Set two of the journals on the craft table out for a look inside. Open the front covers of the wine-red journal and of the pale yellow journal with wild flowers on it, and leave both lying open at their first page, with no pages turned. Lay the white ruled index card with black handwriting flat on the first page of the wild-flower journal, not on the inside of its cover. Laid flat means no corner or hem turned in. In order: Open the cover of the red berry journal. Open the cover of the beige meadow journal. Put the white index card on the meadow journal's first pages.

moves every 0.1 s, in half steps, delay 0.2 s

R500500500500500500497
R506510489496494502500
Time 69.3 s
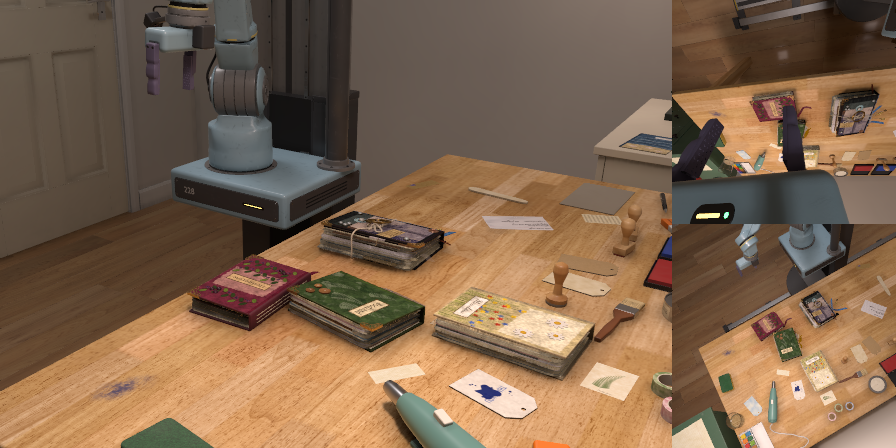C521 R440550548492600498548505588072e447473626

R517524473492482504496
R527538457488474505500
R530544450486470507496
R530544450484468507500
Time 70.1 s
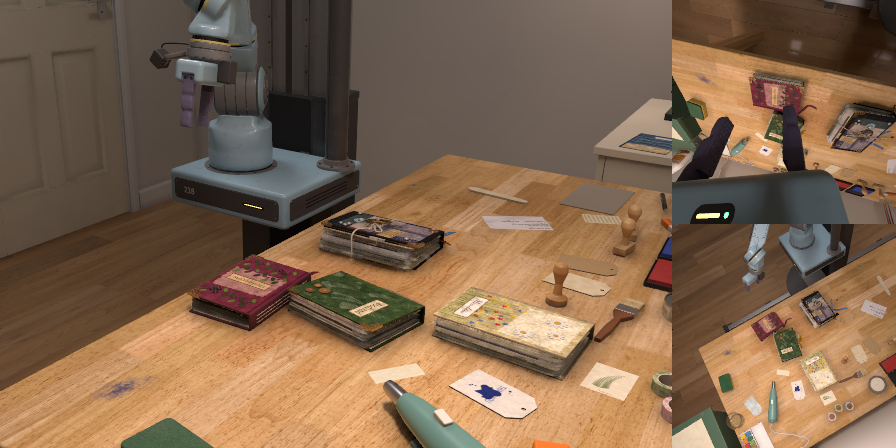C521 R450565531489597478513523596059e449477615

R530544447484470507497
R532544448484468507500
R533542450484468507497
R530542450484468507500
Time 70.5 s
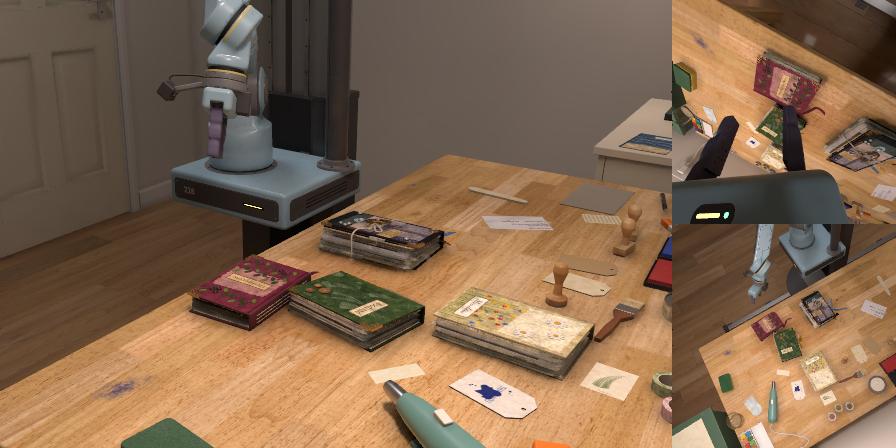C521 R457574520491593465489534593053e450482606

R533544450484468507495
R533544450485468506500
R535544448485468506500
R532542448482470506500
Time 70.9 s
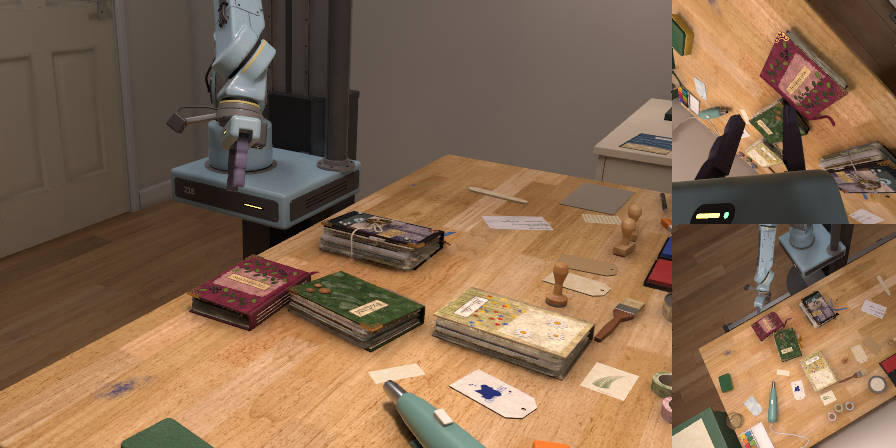C521 R464584509496588453465543583045e453488597

R532542448482468506500
R533542450484468507500
R530542450485470506500
R535540448485468506500
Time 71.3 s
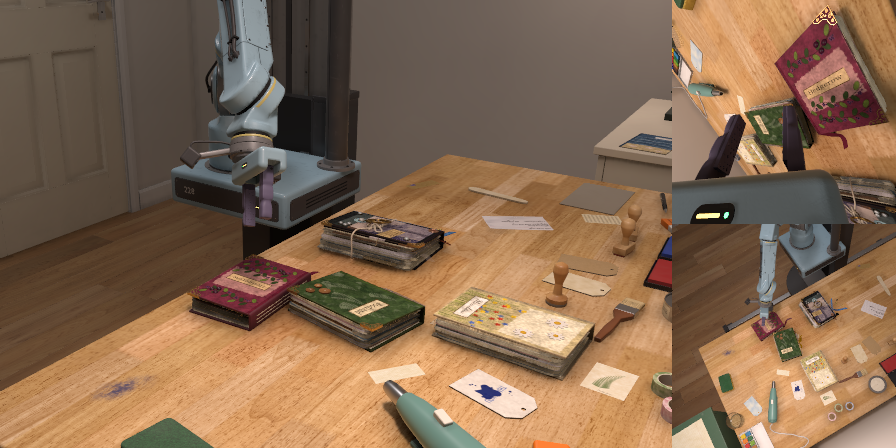C521 R472593498505582443445550567045e457496587

R531540446484468507500
R529536452488476505500
R523530459493486502500
R512518473496494502500
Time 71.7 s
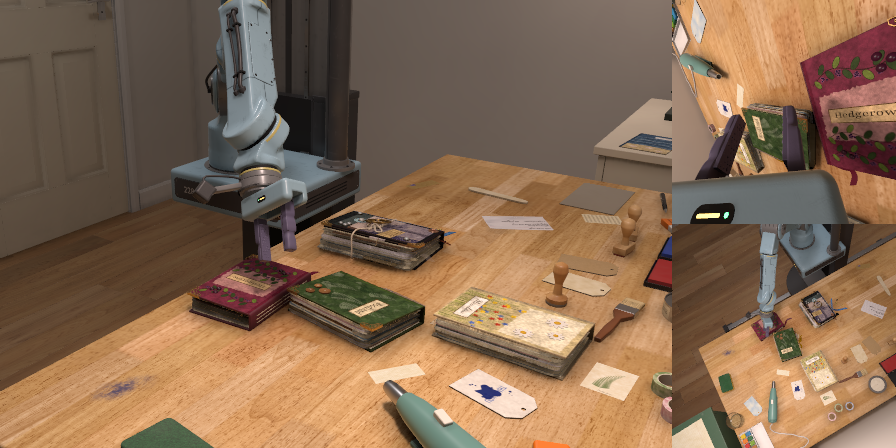C521 R479602488514576437430553548045e459507578

R506506489
hold
hold
R500504500
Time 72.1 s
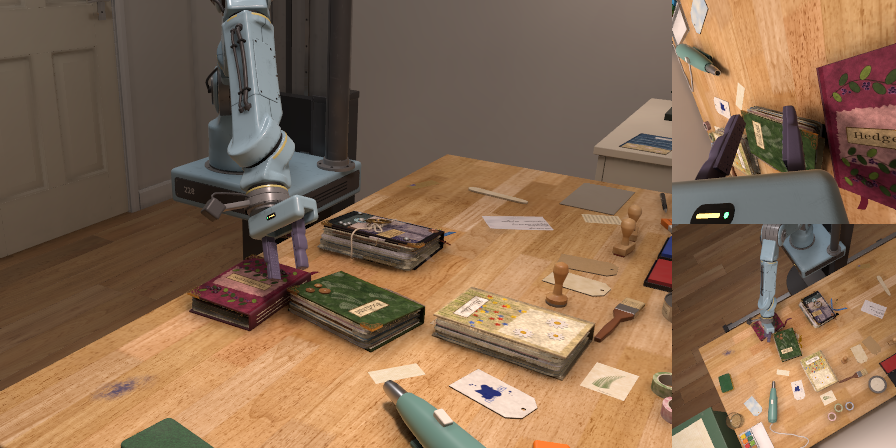C521 R481605484516575436428553545045e460510576

R502518504
R506534508
R508542509
R506542508
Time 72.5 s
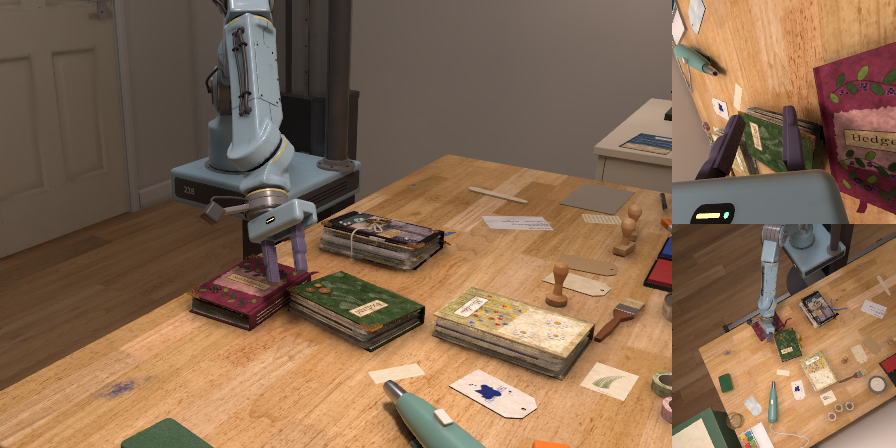C521 R481608485516575436428553545045e464512575

R501536506
R495528506
R486514507
R482506509
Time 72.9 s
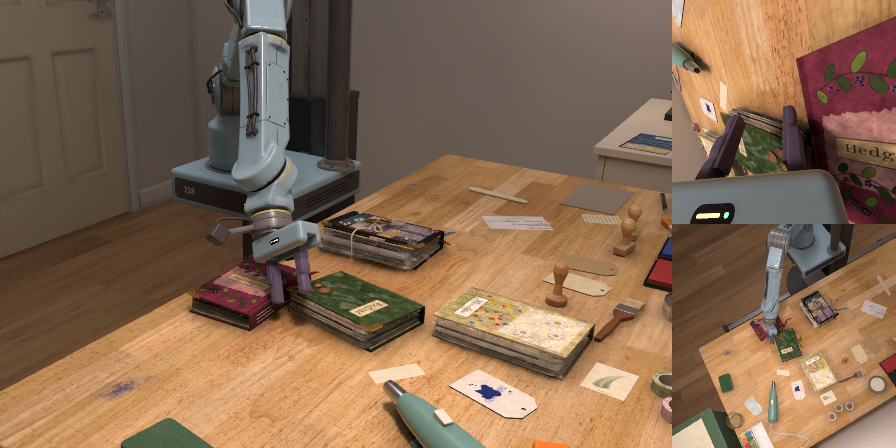C521 R482616487516575436428553545045e469516573

R479502514
R476502514
R476504514
R482500509
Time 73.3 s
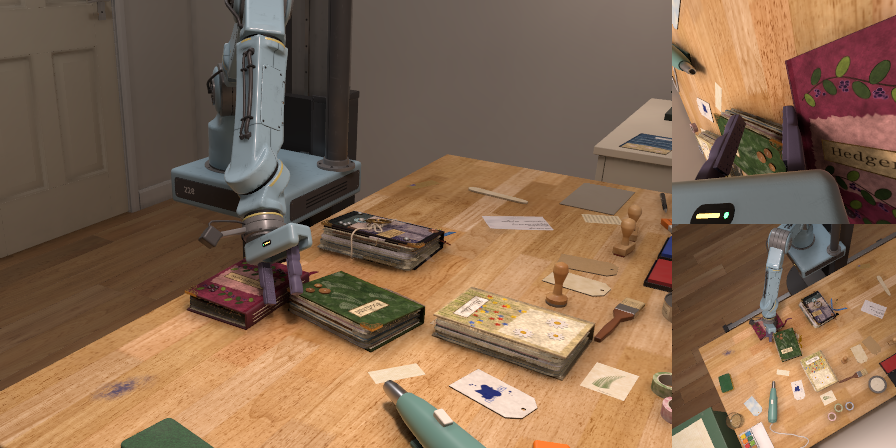C521 R478617489516575436428553545045e468515574

R492486506
R499470507
R501464524
R500468544
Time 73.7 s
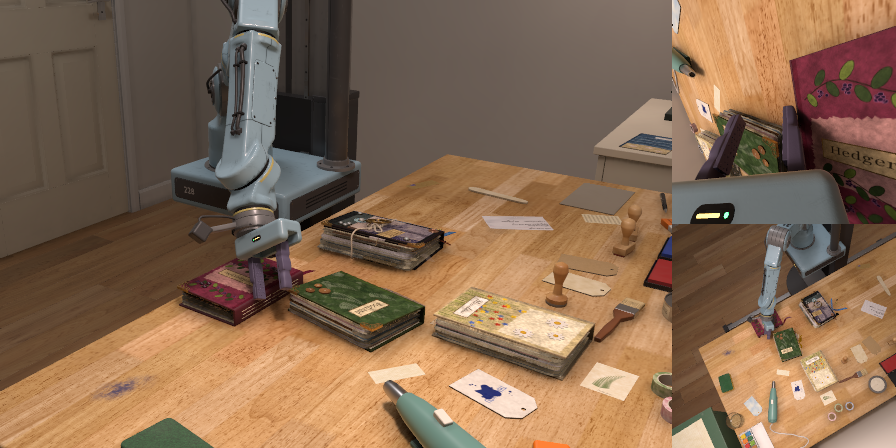C521 R475613491516575436428553545045e466512576

R498480563e515460535
R496492571e521466535
R493498572
R496498574
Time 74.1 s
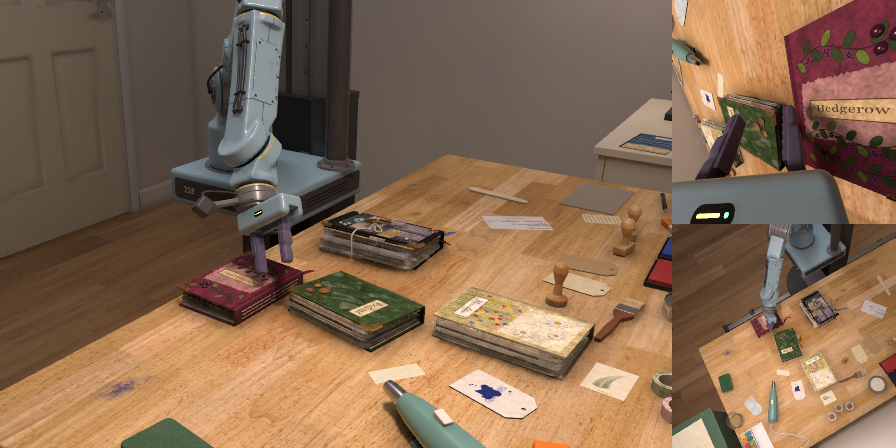C521 R475609503516575436428553545045e470503583

R493498575
R495500573
R495504573
R496508569
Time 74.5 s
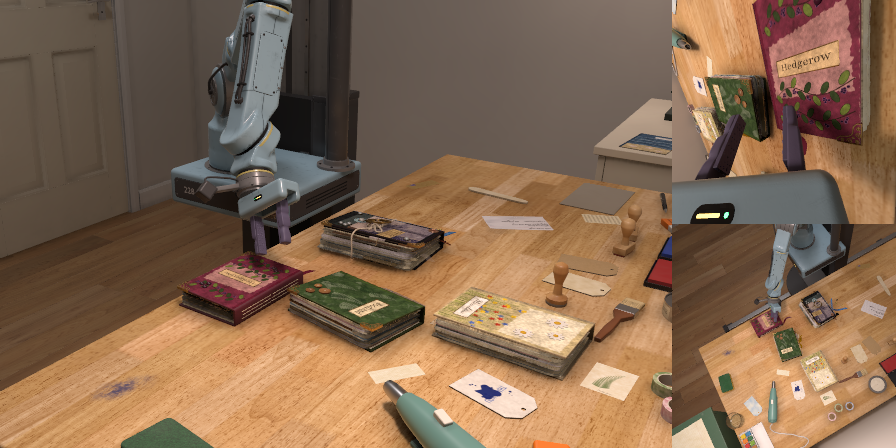C521 R473608519516575436428553545045e474498590

R496512559
R497514544
R498510524
hold
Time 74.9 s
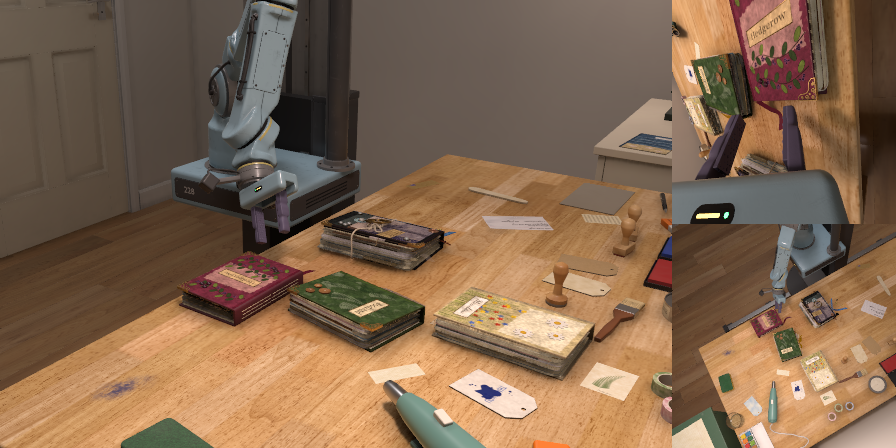C521 R472610532516575436428553545045e478496593

R500500500
hold
R503500500
R514504493498506506500
R524510486494512513500
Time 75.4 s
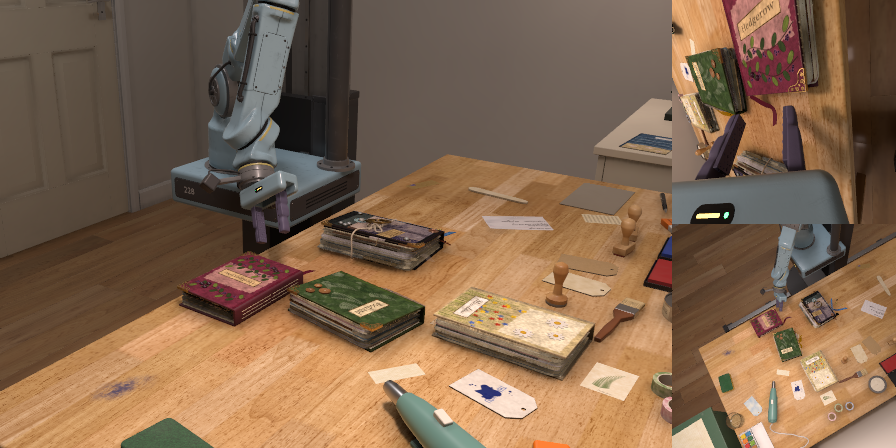C521 R473611533516575436428553545045e478496593

R518526484494512513500
R500538484495510509500
R490536484496506505500
R491526485
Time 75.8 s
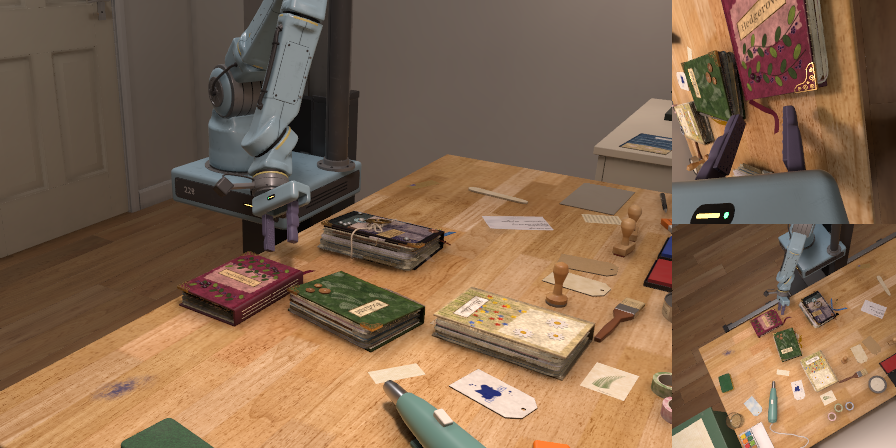C521 R475616530504574432428549549045e491503593

R493512489
R494504492501502498500
R498492496500504497500
R500480497500506497500
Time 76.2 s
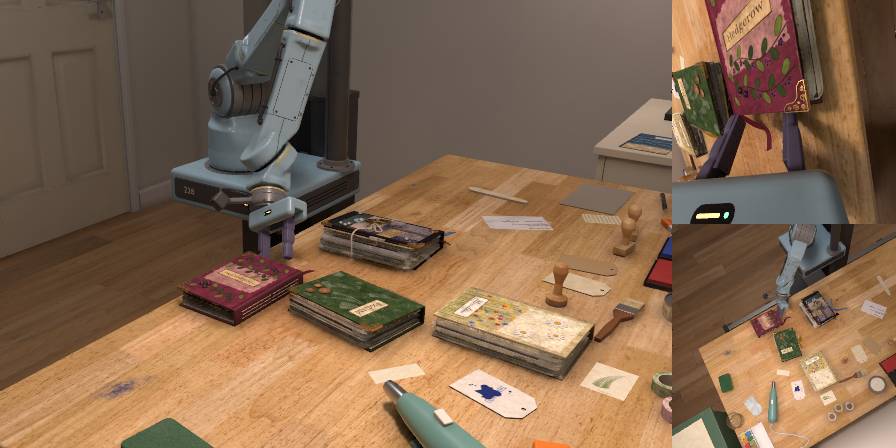C521 R474619527503573432428549550045e491507589

R504470498501508496500
R507464495503510497500
R512458489500510500500
R518452484499510504500
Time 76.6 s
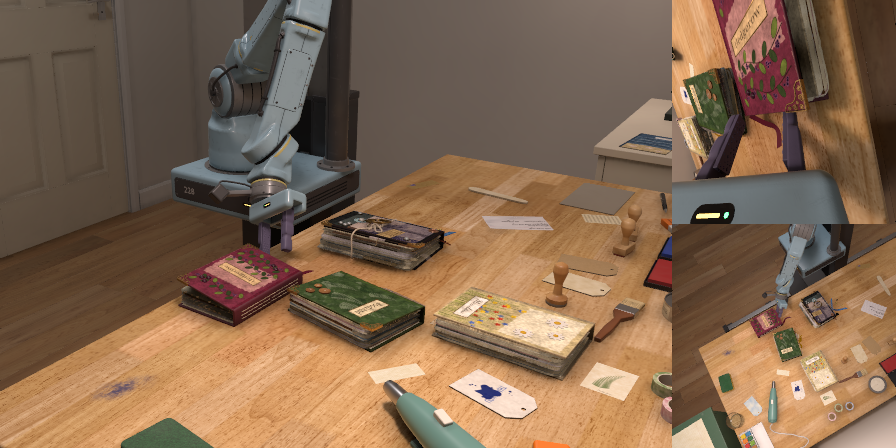C521 R474614526501574432433550554045e490502593

R525454479501508508500
R530460476501504514500
R534466471502502520500
R538472469505500525500
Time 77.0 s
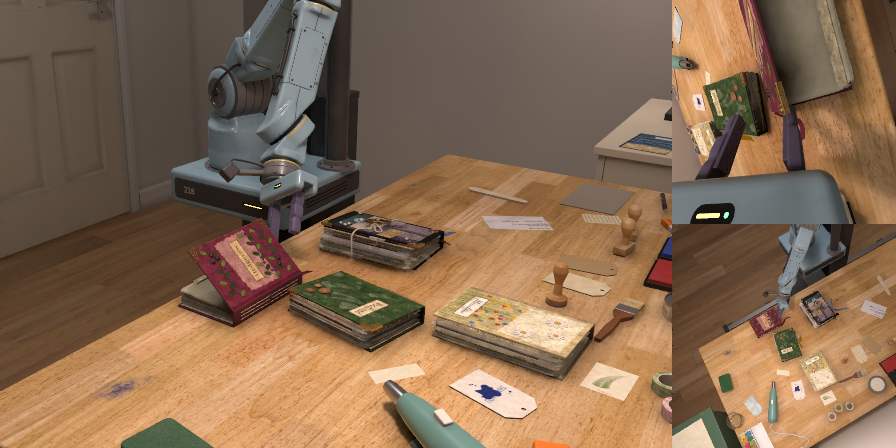C521 R479604522492573433433546558045e496499602

R539482468507496529500
R538490469507492532500
R536500472511492534500
R533506475512492533500
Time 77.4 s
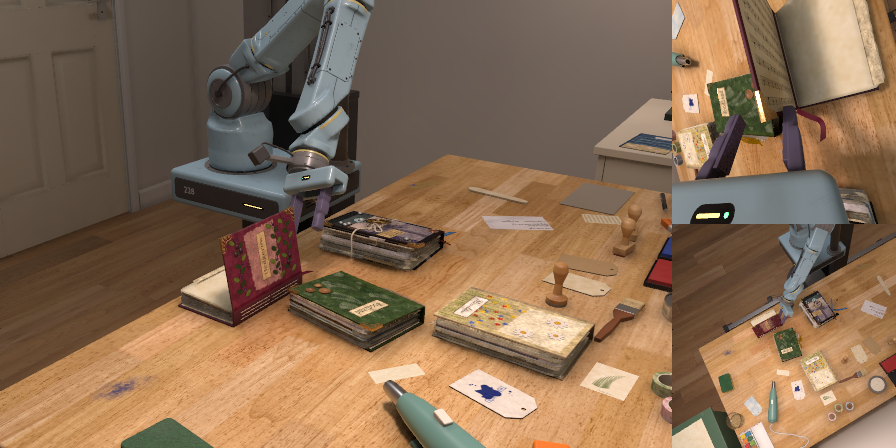C521 R487599515479573436423528558045e510506607

R529512477513490531500
R523516478516488531500
R521518481519488531500
R517518483518490528500
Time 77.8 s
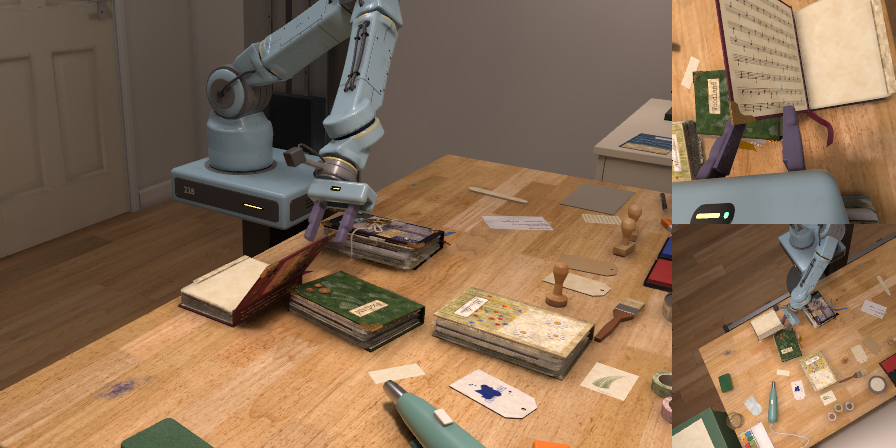C521 R494602510465573441415503553045e518516606

R515518484518490528500e515540481
R513516490518490525500e513534487
R518510507511494514500
R519502521
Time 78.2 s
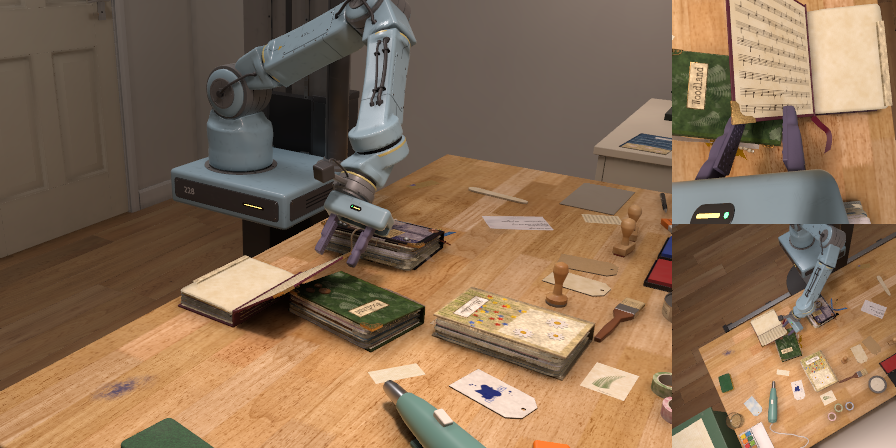C521 R497605507454572448414477545045e521524602

R515498520500498500500
hold
R500500500
hold
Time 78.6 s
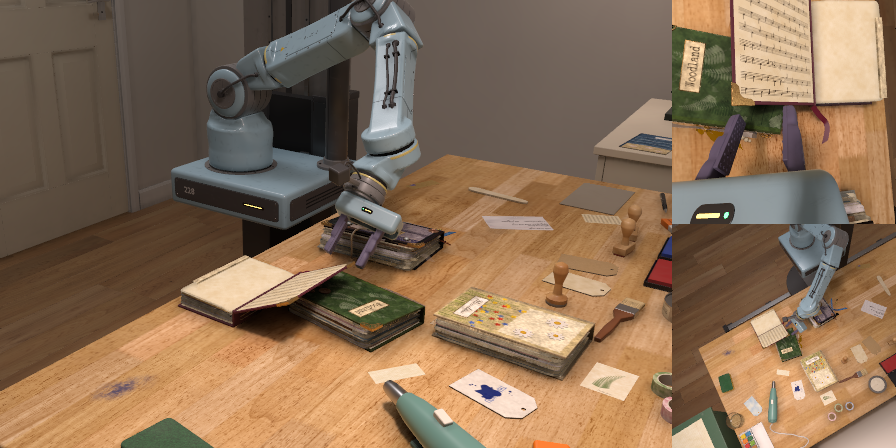C521 R500606510453572449414475544045e523524605

R502496501500500500504
R510482503500498497500
R520468504499496494500
R531468497499488486500
R540478486498480477500
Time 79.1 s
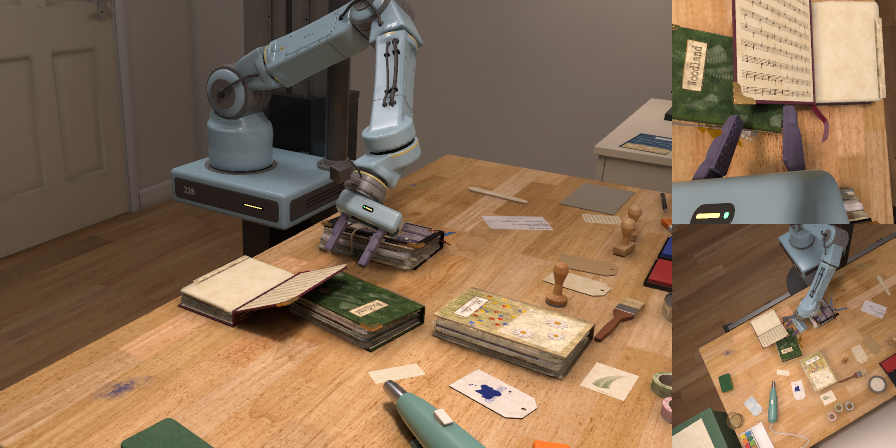C521 R501603511455572448413476543049e522520606

R542486480497478472500
R545492477497478472500
R546496475497478472500
R546498473497476472500
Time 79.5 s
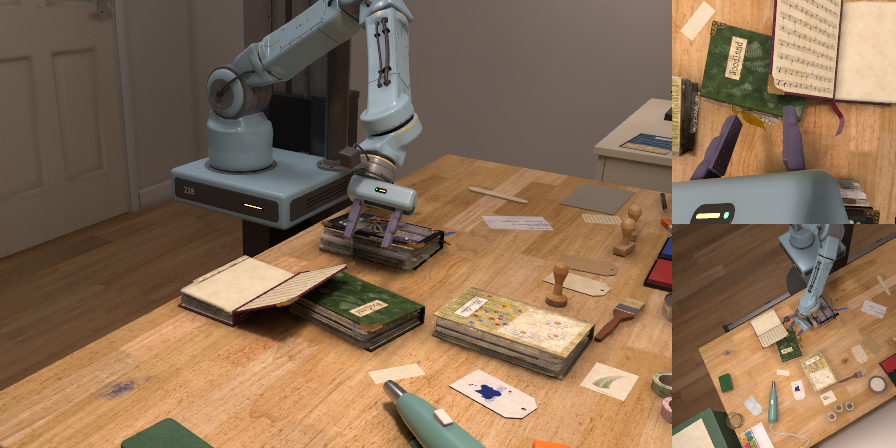C521 R510599508475578442405492530049e513512604

R546500473496476471500
R543502473497478472500
R544504474496478473500
R543508473496476473500
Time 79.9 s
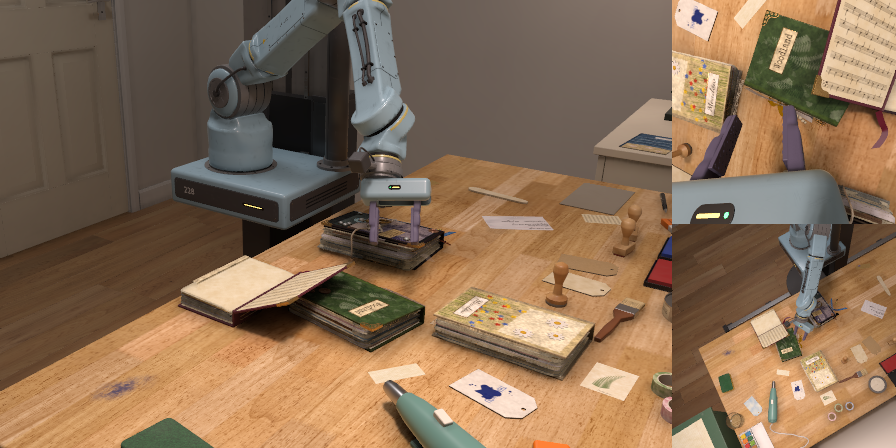C521 R520599502502579438402513513049e501508595

R543512476497476472500
R541514474497476472500
R542520477497476472500
R539524478497476472500
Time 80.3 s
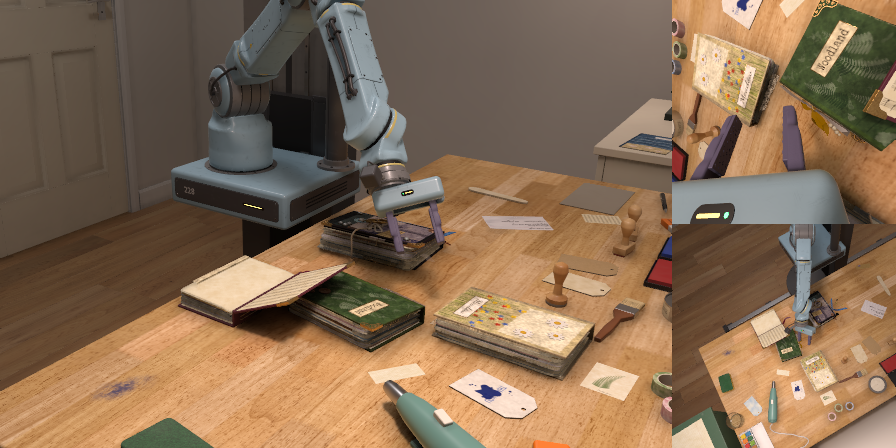C521 R529600497528574439406533497049e486510583

R534528481497476472500
R531530481497478472500
R524532483498484477500
R519532487499490489500
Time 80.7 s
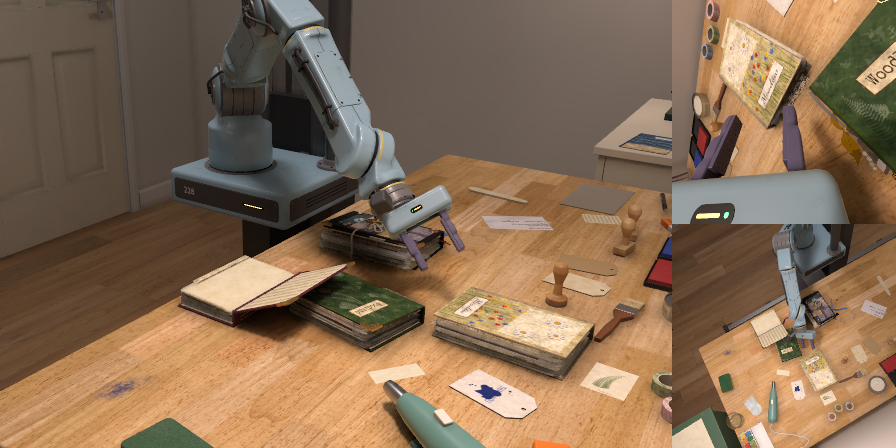C521 R538605493552565445416551480049e468523569

R511522493499494494500
hold
hold
hold
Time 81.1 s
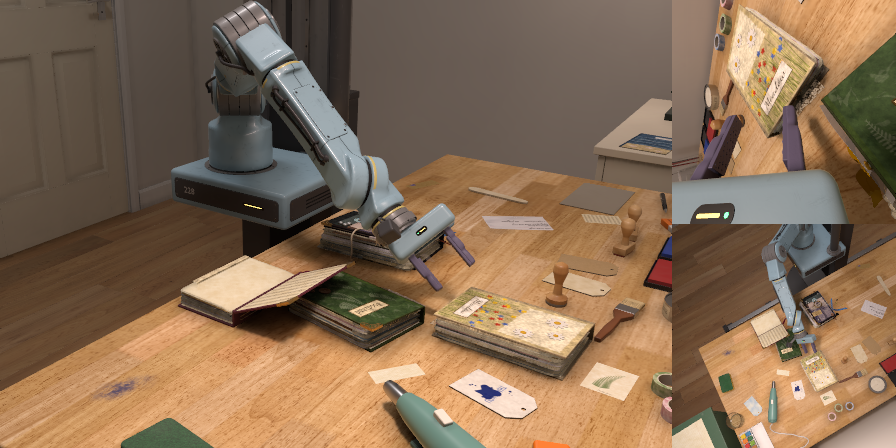C521 R541610490561560448422557474049e462532564

R502502501
hold
R503510500
R504528495
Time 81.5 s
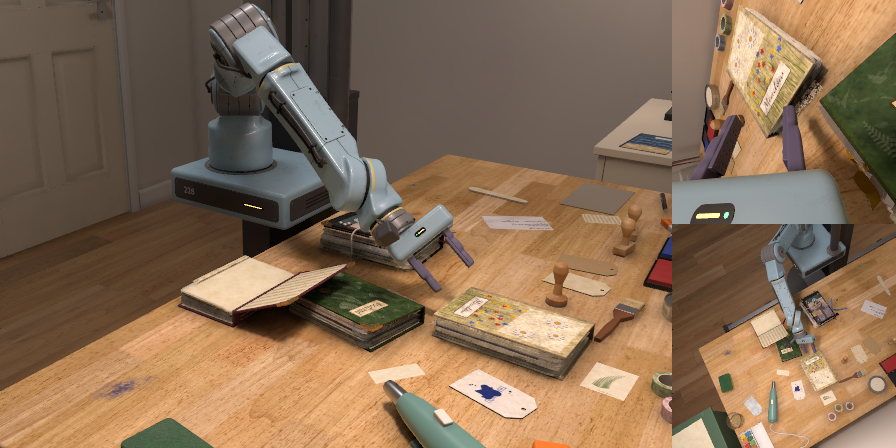C521 R541610490561559448422557474049e463532564

R509538492
R512536489
R513524490
R512512492
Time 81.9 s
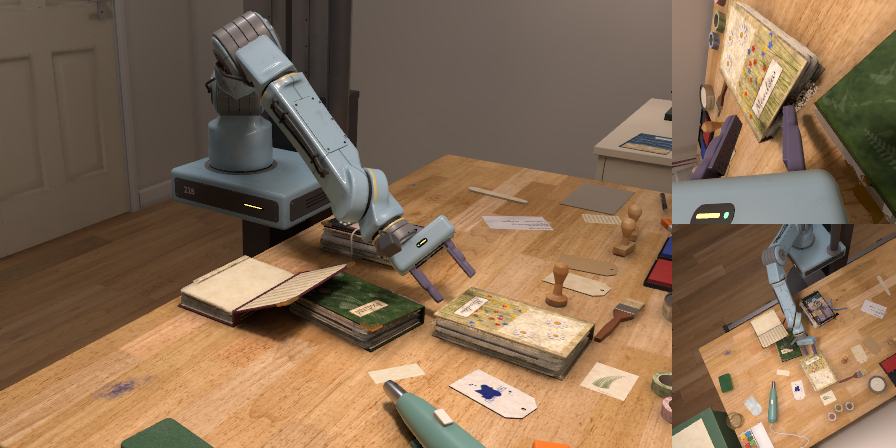C521 R542616489561560448422557474049e465538562

R508498496
R504488498501498498500
R504474501
R505466504501496498500
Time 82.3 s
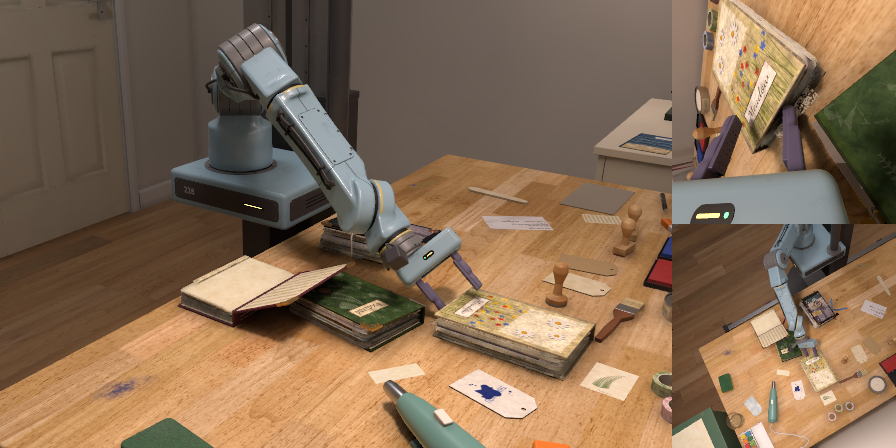C521 R544618488561560448422557474049e465540561

R511458509497494500500
R513454513495494503500
R521450522491492508500
R523458529487490513500
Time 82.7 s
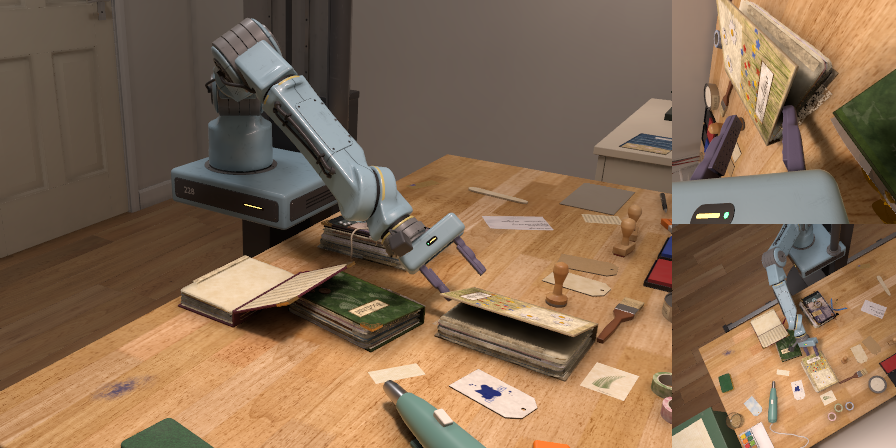C521 R546610489563559450423557471049e464534563

R527466533483488517500
R531472538478488521500
R531480538475488524500
R529488534477486525500
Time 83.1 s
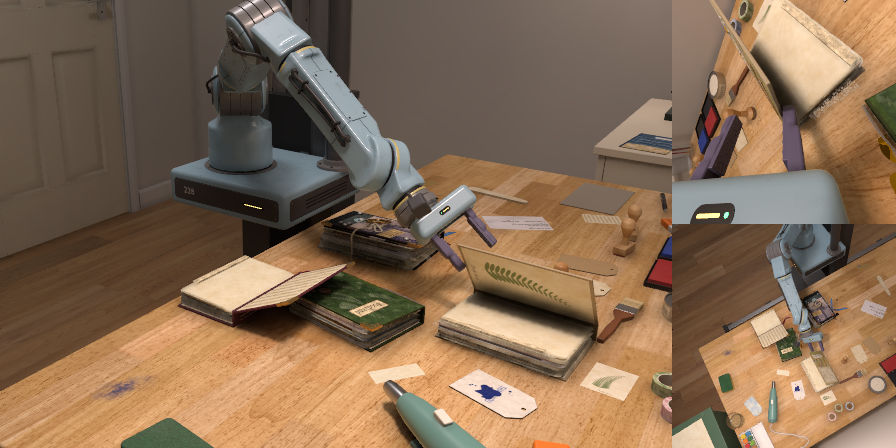C521 R551602495561560448421545459049e475522571

R524498530478488526500
R523504529478488526500
R524508530477488528500
R519514524479488529500
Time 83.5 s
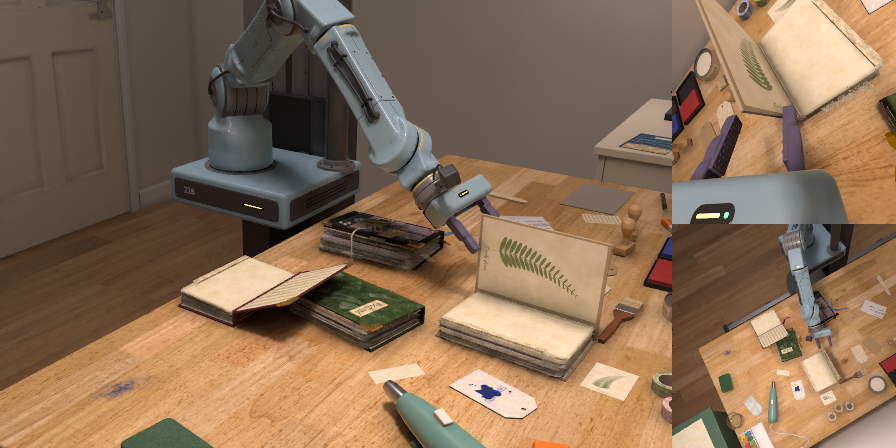C521 R557600503555561443419522446049e491515583

R519516521480488530500
R519518518482488529500
R510514519485490524500
R495510519489494517500
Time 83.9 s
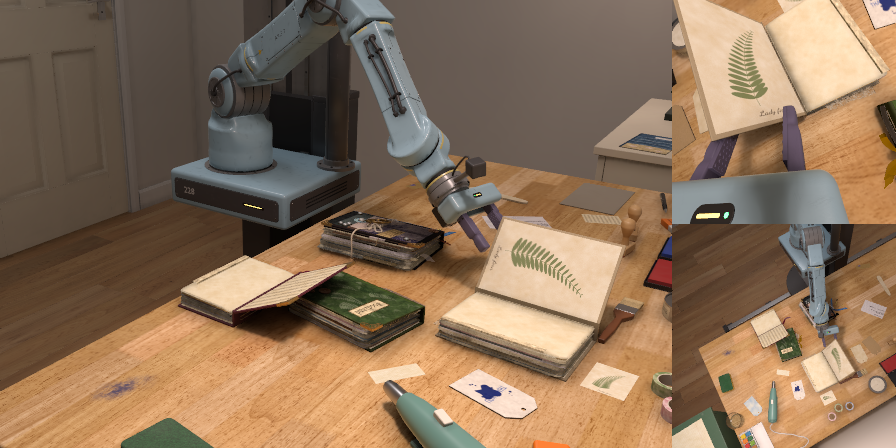C521 R561602508547563438423495436049e507516594

R479506522494498511500e531494535
R473502524e517488530
R475498518
hold
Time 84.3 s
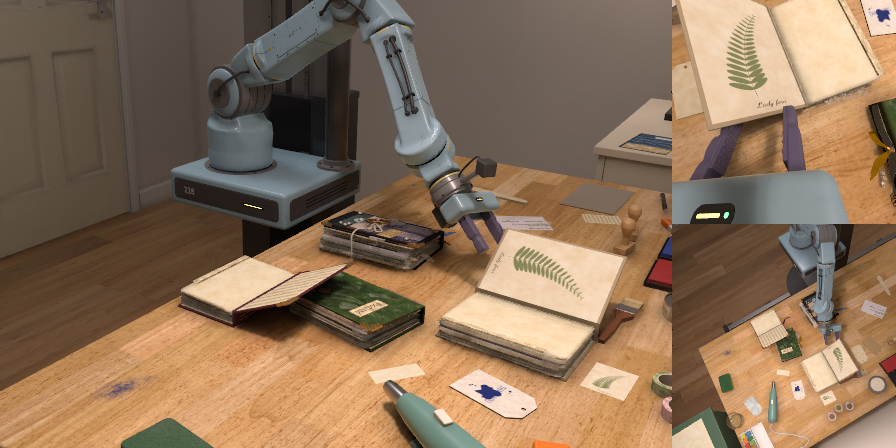C521 R559604513543564436427482434049e514515601

R499500502
R500502500500500500500
hold
hold
